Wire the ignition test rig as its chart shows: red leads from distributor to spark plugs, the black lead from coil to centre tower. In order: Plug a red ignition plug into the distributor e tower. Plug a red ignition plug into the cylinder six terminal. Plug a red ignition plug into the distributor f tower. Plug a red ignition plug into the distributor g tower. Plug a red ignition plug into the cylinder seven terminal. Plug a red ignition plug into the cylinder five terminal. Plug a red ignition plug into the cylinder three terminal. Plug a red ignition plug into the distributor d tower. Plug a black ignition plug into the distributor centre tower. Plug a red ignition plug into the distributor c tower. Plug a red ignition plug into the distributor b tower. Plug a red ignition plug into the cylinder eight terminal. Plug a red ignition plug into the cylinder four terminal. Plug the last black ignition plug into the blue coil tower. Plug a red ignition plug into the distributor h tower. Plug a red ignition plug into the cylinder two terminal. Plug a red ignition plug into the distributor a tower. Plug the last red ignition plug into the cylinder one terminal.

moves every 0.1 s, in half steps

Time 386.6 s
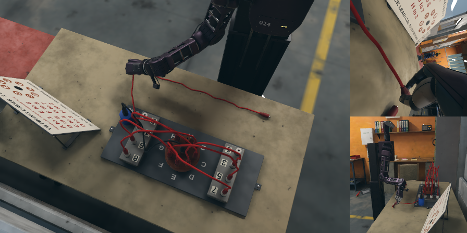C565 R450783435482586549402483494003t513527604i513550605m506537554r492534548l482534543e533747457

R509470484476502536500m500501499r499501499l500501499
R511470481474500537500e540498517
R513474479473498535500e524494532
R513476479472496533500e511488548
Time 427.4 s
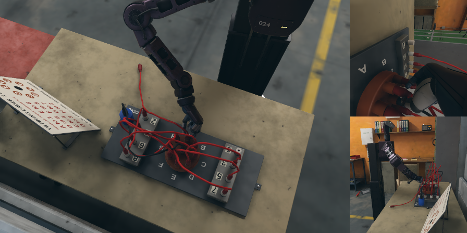C565 R508767355464564432589502454010t509524603i513557605m505537554r492535548l482535543e467695432

R513486520t503496501i500501500m500498506r500498505l500499504
R515484526m500499506r500499503l500499503
R517482529499504498500t502499500m500500503r500500502
R514482532498508497500m500500502r500500502l500500501
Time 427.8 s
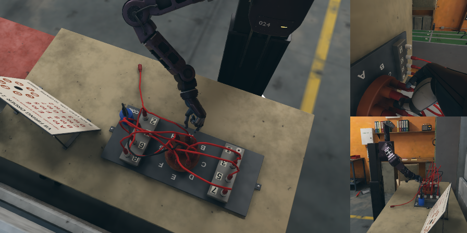C565 R510764361463564433588501453012t512522604i513558606m505535560r492534552l482533547e466693434

R511484538495514496500t501500500m500500502l500500501
R508484545493518497500r500500502l500500501
R500488550492524496500m500501501r500500502l500500501
R491492552493528493500m500501501l501500501
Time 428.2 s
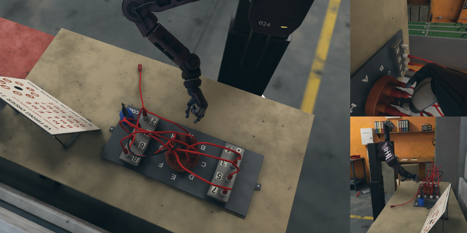C565 R511761369457563435582497443012t513522604i513558606m505535561r492533554l482533548e465693440

R483498550492532491500r500500502l501500501
R476502547490534492500l500500501
R472506545490536492500l500500501
R468508543490540492500l500500501
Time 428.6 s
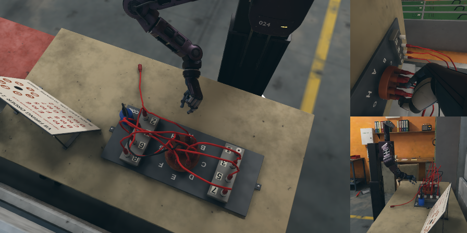C565 R506761379447562442566488426012t513522604i513558606m505536562r492533556l482533549e466694445

R465508541493542493500
R459508539493542493500
R456508539494544492500
R457508536494544492500e506512520
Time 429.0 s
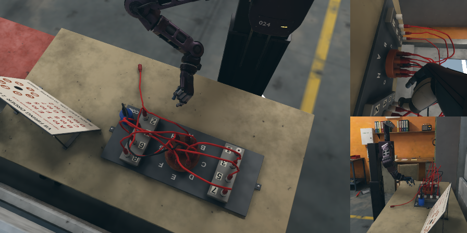C565 R495763388435564459537479410012t513522604i513558606m505536562r492533556l482533550e466696447

R461508531494542492500e511518534
R462508530494540492500e516522552
R462508530497540492500e522524565
R458508531499542491500e528526570
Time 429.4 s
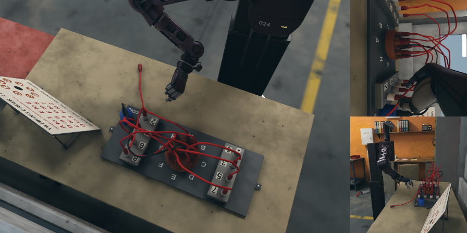C565 R487765395430567476509475404012t513522604i513558606m505536562r492533556l482533550e469700457

R455508533497544492500e533526572
R453508534497546492500e538530568
R452508532499548491500e542532563
R452508532501548490500e549536559
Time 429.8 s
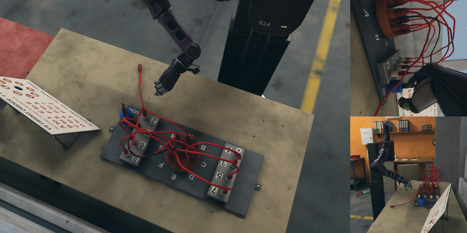C565 R477767403431572499476475406012t513522604i513558606m505536562r492533556l482533550e476706471

R455508533501548490500e556540554
R456510532502546492500e563548547
R458510531503546491500e570556540
R461510531503546491500e580564530
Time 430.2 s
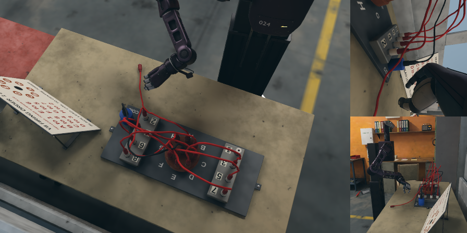C565 R469769409438576519449478417012t513522604i513558606m505536562r492533556l482533550e488715481

R463512532502546489500e593572520
R466512532502544489500e605580502
R471514532503542491500e611582483
R475516534503542491500e611580462
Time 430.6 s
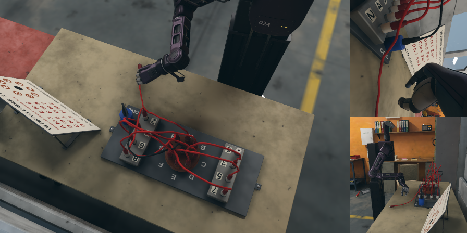C565 R461772417453580538424485437012t513522604i513558606m505536562r492533556l482533550e508730483

R478516536503540491500e603570446
R482516538503538491500e590558437
R486516541506536491500e573544437
R490518545504534492500e557532445
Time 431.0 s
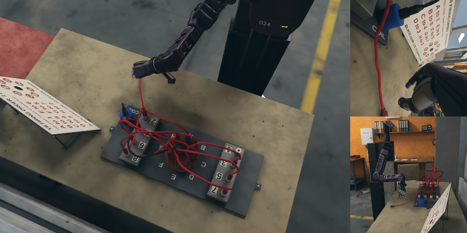C565 R457776428474582552407494463012t513522604i513558606m505536562r492533556l482533550e527742472

R493516548504528492500e543522459
R498514547503522493500e529514476
R498510544502518496500e518506488
R498506537502514499500e511502495
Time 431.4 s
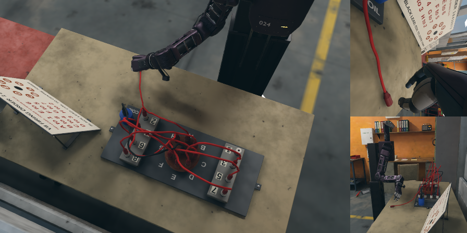C565 R457779438486582556403499477012t513522604i513558606m505536562r492533556l482533550e533745467

R499502524502510499500e505500497
R499500510e501500497
R501500502
hold
hold
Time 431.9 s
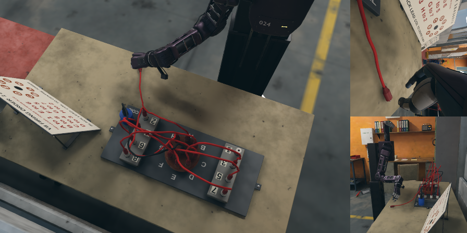C565 R457779441488581557402499481012t513522604i513558606m505536562r492533556l482533550e534745467

hold
hold
R499498496
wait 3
R500502500t500498501i500502500
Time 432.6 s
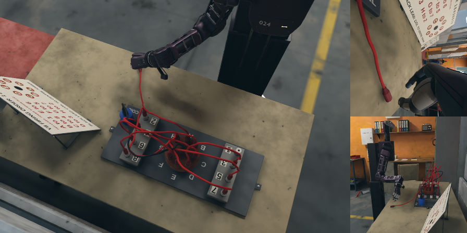C565 R456779441488581557402499480012t513522604i513558606m505536562r492533556l482533550e534745466

R499508503
R499514506t500498500i500501500
R499520506
R501524504502500499500
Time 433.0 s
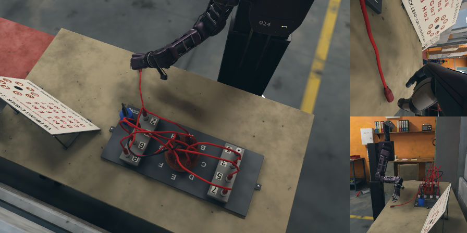C565 R456781441488581557402499480015t512520605i513559606m505536562r492533556l482533550e534744467

R501526504
R501526504
R501526504
R501526504
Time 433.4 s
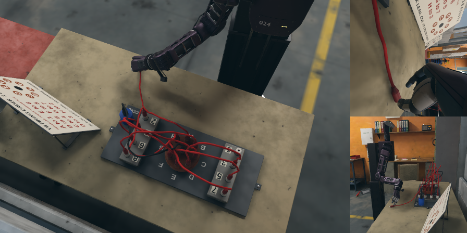C565 R456787443489581558402500480016t512519604i513559606m505536562r492533556l482533550e534744467

R499524503
R501520502
R501516502
R501512502
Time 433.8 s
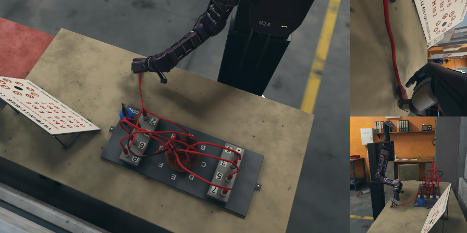C565 R456791444489581558402500480016t512519604i513559606m505536562r492533556l482533550e534745467

R500508500
hold
hold
hold
Rt500505500i500494500
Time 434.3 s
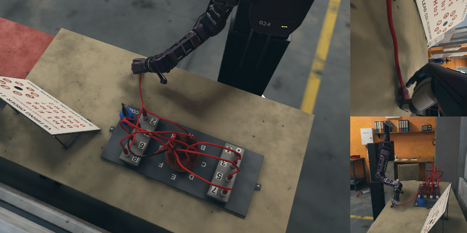C565 R455793444489581558402500480015t512519604i513559606m505536562r492533556l482533550e534745466

hold
R502500499t500505500i500494500
Rt500504500i500494500
Rt500504500i500494500
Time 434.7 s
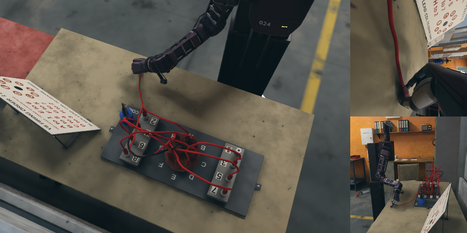C565 R455793444489581558402500480007t512525605i513552606m505536562r492533556l482533550e534745466

Rt500501500i500497499
Rt501510497i502489496m500500499r500500499
Rt502520492i504480491m500500497r500500497l500500498
Rt503527489i505475488l501500498
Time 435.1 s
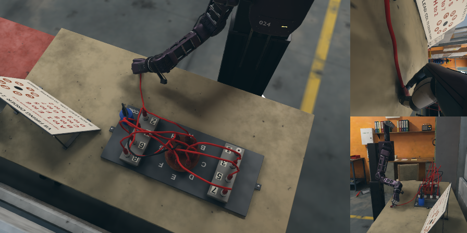C565 R455793444489581558402500480004t512526604i513550605m505536560r492533554l482533549e534745466

Ri505476488m500500497r500500497
R502494499i505475488m500500497l501501498
R502488499r500500498l500500498
R505474497497498502500m500500497r500500498l500500498
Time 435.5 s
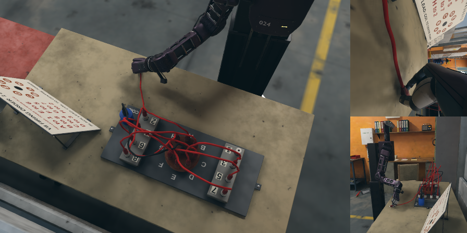C565 R455791444488581557402500480004t512526604i513549605m505537557r492533551l482533546e534744467

R507460493492496510500
R516450480486492514500t504526489m500500498r500500498l500500498
R525444466479486519500e531488532
R537444451473480521500m500501498r500501498l500501498e521478553
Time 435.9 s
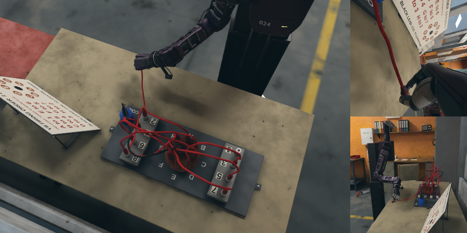C565 R459781439476585546404487474004t512526604i513549605m505537555r492533549l482533544e539743471

R547448437469474518500e502468571
R555456432467468512500e485460578
R559464429466466506500e470456573
R561470430465466502500r500501499l500501499e455454566
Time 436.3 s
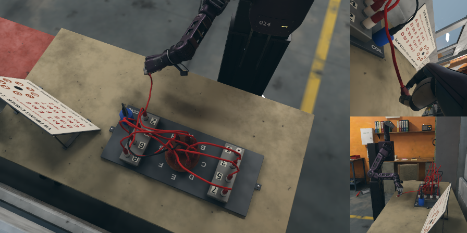C565 R469772424462591519413472459004t513526604i513550605m505538553r492534548l482534543e537736486

R563472429463466496500e460460551
R564476431464470490500e481474532
R568478428463472484500e492484517
R571480426462476480500r499501500e479486512
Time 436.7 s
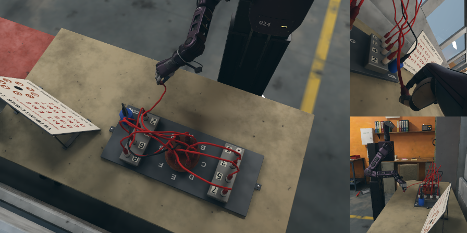C565 R481768412467594492419467451004t513526604i513550605m505538553r492535547l482535542e532730493

R573480425463478477500
R574482424466476475500
R576484420471472474500
R572486428479466480500e442500486
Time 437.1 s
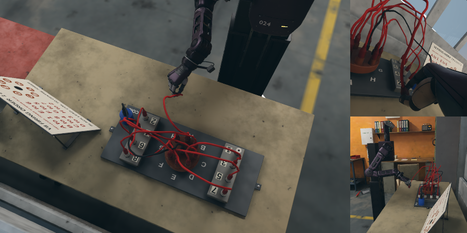C565 R499764394489593464424469443004t513526604i513549605m505538553r491536547l482535542e528730492

R561488437489460491500e405488484
R556490443493462493500e398486474
R556492443490476485500e421498461
R560492443484492477500e460516455
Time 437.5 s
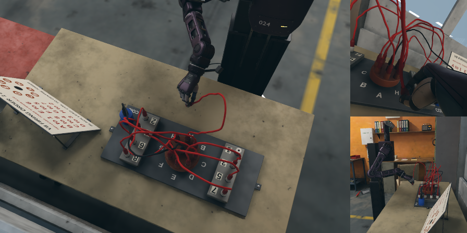C565 R511762383505590456434470431004t513526604i513549605m505538553r491536547l482535542e512729486

R564494441481506467500e509534456
R567494438480514463500
R570492436478516460500
R575492433479514461500
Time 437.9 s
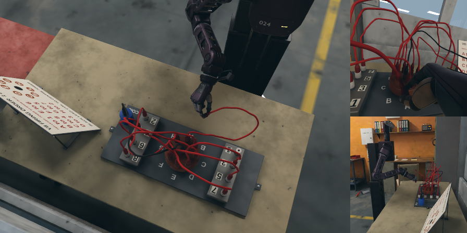C565 R526760370523579443421480441004t513526604i513549605m505538553r491536547l482535542e520738477

R581492427481514460500
R583494423483512463500e549536429
R584494420486510468500e520528419
R577494424488506474500e505522417
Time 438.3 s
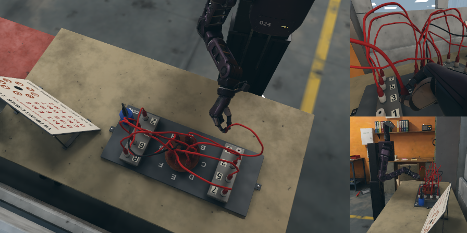C565 R543758355535565432414494450004t513526604i513549605m505538553r491536547l482535542e531745463

R569494430492504481500e504516420
R557496441494502487500e500510428
R543496452e494506441
R527498468498500497500e492502460
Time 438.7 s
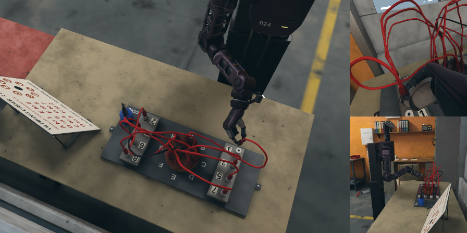C565 R553757343539559429413499451004t513526604i513549605m505538553r491536547l482535542e531748448

Re494500480
hold
hold
hold
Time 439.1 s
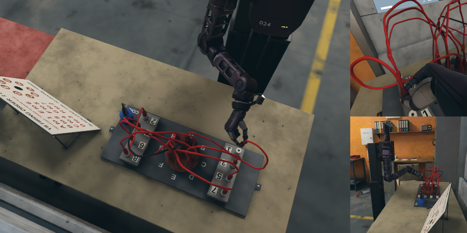C565 R554757343539559429413500451004t513526604i513549605m505538553r491536547l482535542e531748445

hold
hold
R503502501
hold
hold
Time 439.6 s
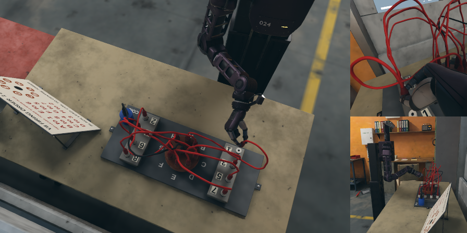C565 R554757343539559429413500451004t513526604i513549605m505538553r491536547l482535542e531748446

hold
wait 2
R503508501497500499500
R503516501496500501500e486498504
R503526501494500502500e478498503
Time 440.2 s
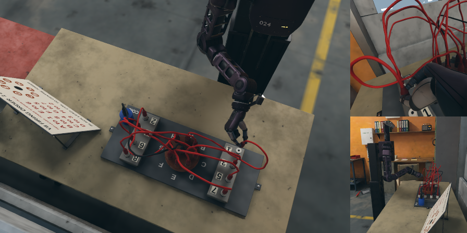C565 R554759343539557428413498451004t513526604i513549605m505538553r491536547l482535542e530748446

R503532501493500500500e484498506
R503534501494500499500e498500511
R503534501496500501500
R503530501497500499500
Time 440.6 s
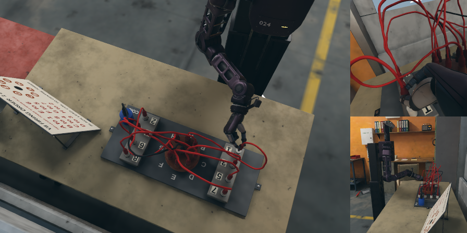C565 R554766343539555426413497451004t513526604i513549605m505538553r491536547l482535542e529748448

R501526502e493498500
R500520500e484498494
R501514497e484498491
R502508499e492500496
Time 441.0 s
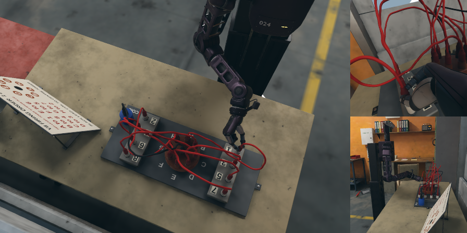C565 R554770343540554426413497451004t513526604i513549605m505538553r491536547l482535542e527747447

Re496500498
R503502501
hold
hold
R503504498503500501500t505532483i507470482
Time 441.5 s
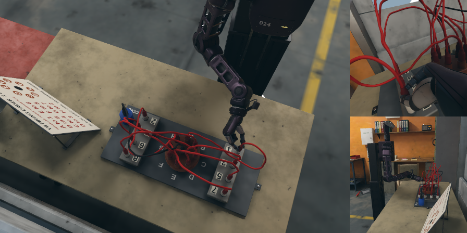C565 R554770343540554426413497451004t513526604i513550605m505538553r491536547l482535542e526747447

R503508498504500499500t505534482i507468481
R504514499
R506520501i507467480
R506524501
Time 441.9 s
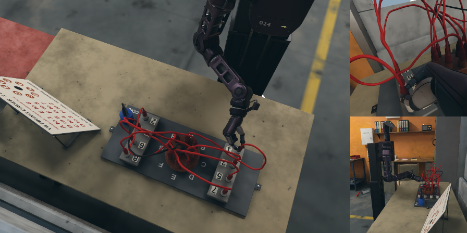C565 R555771343540555426413498451004t513527604i514550605m505538553r491536547l482535542e527747446

R506526501
R507524500
R507520500
hold
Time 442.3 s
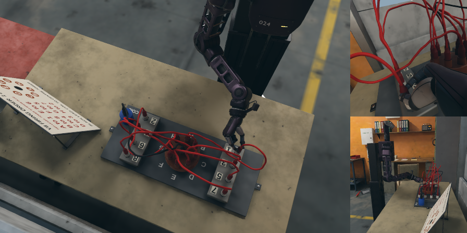C565 R555773343539554426413497451003t516528604i514550606m505538553r491536547l482535542e527747447

hold
hold
hold
R503506498t500517494i503480492
R501498497t500499500i500499500
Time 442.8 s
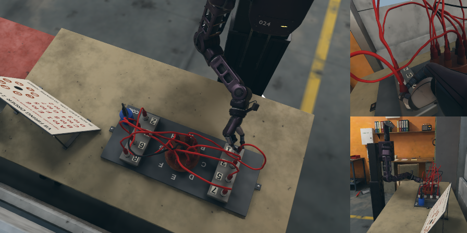C565 R555773343540555426413497451003t517529603i514551606m505538553r491536547l482535542e527747447

R501496497t500498500i500502500
Rt500497500i500504500
R499494503t499495500i500506499m500500502r500500501l500499501
R495490511t498494500m500499504r500499504l500498504
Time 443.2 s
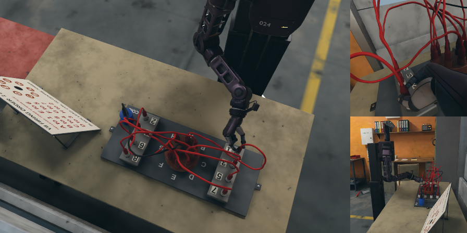C565 R554773343540555427413498451009t516524604i514556606m505538554r491536547l482535543e527747447

R490486521t497497501i499502500m500500505r500499503l500499503
R487484528m500500505r500499505l500500504
R483480536m500500505r500499504l501499503
R478478543499500503500m500499503r500499504l501499503
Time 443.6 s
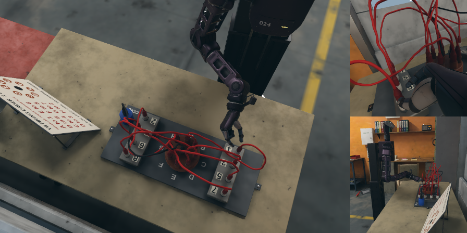C565 R551769349540555427413498451014t513521605i513558606m505537560r491534553l482534547e523746452

R475476553501502504500t499500500m500500502r500500502l501499502
R475474560502502506500
R480480559501502509500l500500501
R485490553501504512500
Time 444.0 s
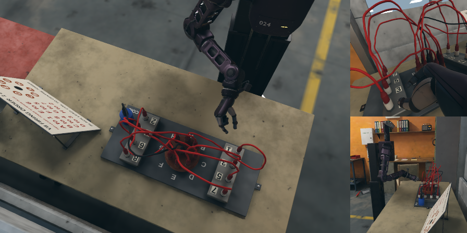C565 R546765359537557427412496452013t513521605i513558606m506537562r491534555l482533549e517743462

R490498550500506514500
R491502552503508515500
R491504554502508513500
R490508553502506511500
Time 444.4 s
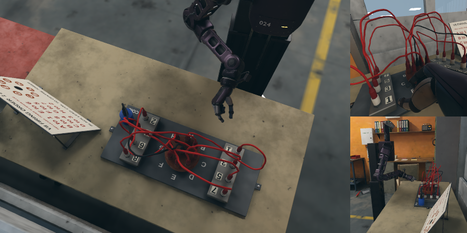C565 R543764372527561426411487456013t513521605i513558606m506537562r491534555l482533550e517739472

R491508547502504506500
R493508541502504503500
R496508534
R499506527
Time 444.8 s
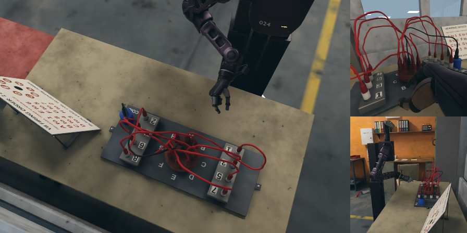C565 R541766381524563426411484458013t513521605i513558606m506537562r491534555l482533550e516735479

R500504514
R501502504
hold
hold
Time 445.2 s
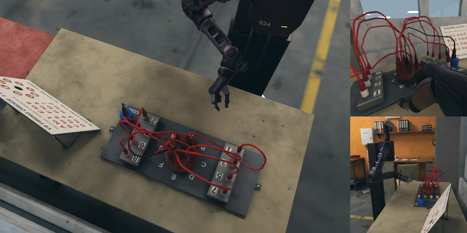C565 R541766383524563426411484458013t513521605i513558606m506537562r491534555l482533550e516734481

hold
hold
hold
hold
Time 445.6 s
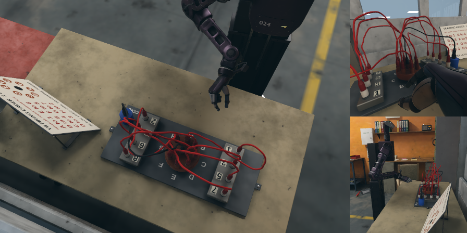C565 R541766383524563426411484458013t513521605i513558606m506537562r491534555l482533550e516734481

hold
hold
hold
hold
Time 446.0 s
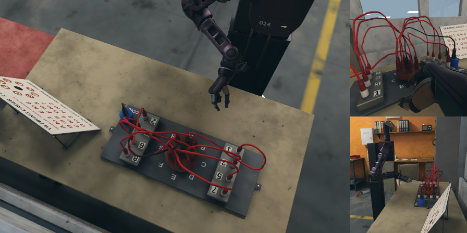C565 R541766383524563426411484458013t513521605i513558606m506537562r491534555l482533550e516734481

done
